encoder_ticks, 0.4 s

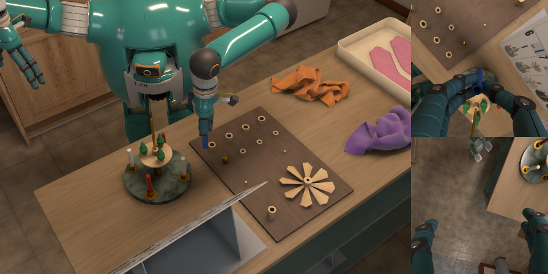R joints 135 96 -81 104 124 -115 -6, 351 -344 370, 0 0 -100, 64 77 0, 126, tips 0 -75 146, 12 74 147, -12 74 147. L joints 127 56 -94 85 -60 91 42, 498 134 243, -5 1 -100, 98 -20 -5, 4, tips 0 11 145, 12 -10 146, -12 -10 146. Torso joints 459. Base. Camera 1303 39 1115, -66 8 -74, 12 99 0
3586,3138,1125,3232,3454,734,1982,126,0,-75,146,12,74,147,-12,74,147,3493,2680,984,3016,1361,3085,2520,4,0,11,145,12,-10,146,-12,-10,146,459,0,0,2048

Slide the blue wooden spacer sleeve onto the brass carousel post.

3584,3138,1124,3233,3453,736,1981,126,0,-75,146,12,74,147,-12,74,147,3575,2562,1017,2911,1427,3155,2577,0,0,1,140,12,-2,143,-12,-3,144,459,0,0,2048
